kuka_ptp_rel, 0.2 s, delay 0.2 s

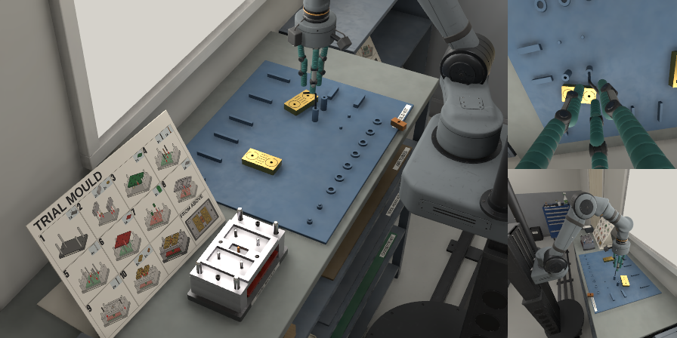R joints 69 -71 28 100 -17 61 -44, 489 -132 128, 1 0 -100, -49 87 0, 28. Torso joints 782. Base. Camera -127 1411 1331, 34 -66 -67, -89 -45 -1

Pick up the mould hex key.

PTP_REL {A1 -1.20, A2 0.80, A3 1.85, A4 -0.92, A5 -0.61, A6 0.26, A7 1.31}
